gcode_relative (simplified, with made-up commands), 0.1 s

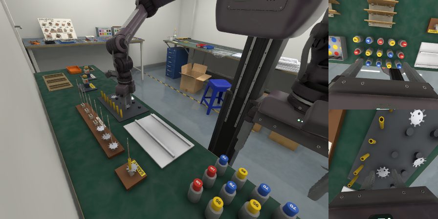R 371 -375 25, -1 0 -100, -82 -58 1, 46. L 406 239 216, 0 0 -100, 0 -100 0, 110. Base. Camera 673 229 430, -57 -61 -54, -75 65 6

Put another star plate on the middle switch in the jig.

T1 G91 G1 X-0.2 Y0.3 Z-0.4 A-0.2 B-0.2 C0.7 S51.1
